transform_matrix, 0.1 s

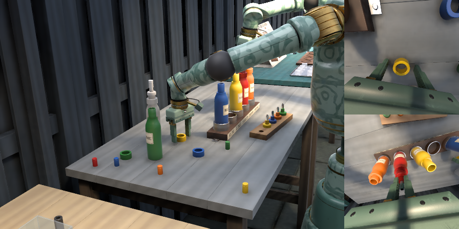R 498 29 239, 19 7 -98, -33 95 0, 13. L 492 409 18, 1 -1 -100, -7 100 -1, 68. Base. Camera -559 1363 593, 71 -62 -32, -67 -74 -5
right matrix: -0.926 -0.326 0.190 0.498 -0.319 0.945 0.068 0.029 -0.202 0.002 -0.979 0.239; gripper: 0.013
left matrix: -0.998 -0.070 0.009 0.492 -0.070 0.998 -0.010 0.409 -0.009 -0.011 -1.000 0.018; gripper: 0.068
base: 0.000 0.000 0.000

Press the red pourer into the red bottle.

right matrix: -0.928 -0.326 0.181 0.499 -0.320 0.945 0.065 0.029 -0.192 0.002 -0.981 0.231; gripper: 0.000
left matrix: -0.998 -0.070 0.008 0.493 -0.070 0.998 -0.010 0.409 -0.007 -0.010 -1.000 0.017
